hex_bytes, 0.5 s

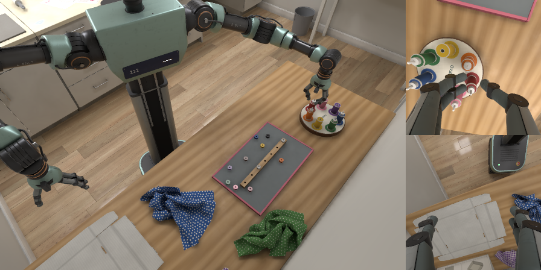R -492 784 366, 0 100 0, 89 0 46, 126, tips 0 -75 146, 12 74 147, -12 74 147. L 515 923 911, 0 100 0, -82 0 57, 24, tips 0 21 146, 12 -20 147, -12 -20 147. Base. Camera 1056, -3 80 61, 100 3 0

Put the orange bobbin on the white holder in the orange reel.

7FB802801800800800000800800800800800800800800800E1080190B8097F95C2CCC800800800800800800800800800800800800
